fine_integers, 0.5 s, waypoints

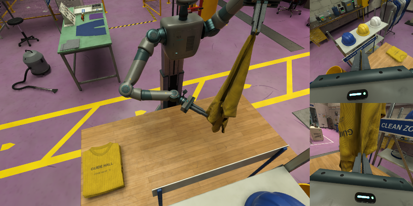R 641 -36 337, 75 64 -17, 65 -76 0, 5. L 696 23 927, 68 -46 -57, -57 -82 0, 5. Base. Camera 1207 -523 1248, -64 15 -75, 28 96 -4
64067,-3618,33747,-19785,-7318,-16689,509,69608,2297,92743,24533,-7621,12763,455,0,0,0

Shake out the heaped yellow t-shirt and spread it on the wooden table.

63565,-5487,34966,-19252,-8164,-16116,658,69470,3641,92411,24609,-6433,12771,0,3,-11,1
